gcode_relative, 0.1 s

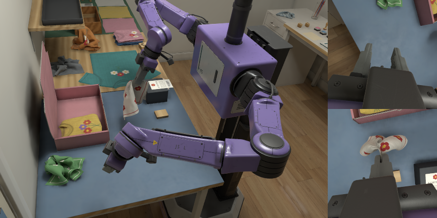R 395 -97 243, 39 -1 -92, -2 -100 0, 2. L 572 263 197, 24 -43 -87, -57 -79 23, 40. Base. Camera 631 825 896, -28 -71 -64, -95 31 7

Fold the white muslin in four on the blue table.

T1 G91 G1 X-0.3 Y1.4 Z-1.6 A0.0 B0.0 C0.0 S0.0
